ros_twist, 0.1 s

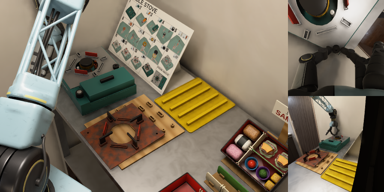R 659 517 95, 0 0 -100, -100 -5 0, 25, tips 0 -25 175, 30 116 164, 0 24 178, -30 116 165. Camera -116 -457 969, 61 41 -68, 56 -83 1

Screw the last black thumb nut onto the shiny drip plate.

twist: {linear: {x: 0.000, y: 0.000, z: 0.000}, angular: {x: -0.01, y: -0.02, z: 1.02}}
gripper: {position: 0.025}
thumb: {thumb_x: 0.000, thumb_y: 0.000, thumb_z: 0.011}
index: {index_x: 0.000, index_y: 0.032, index_z: -0.033}
middle: {middle_x: 0.000, middle_y: -0.010, middle_z: 0.000}
ring: {ring_x: 0.000, ring_y: 0.038, ring_z: -0.036}
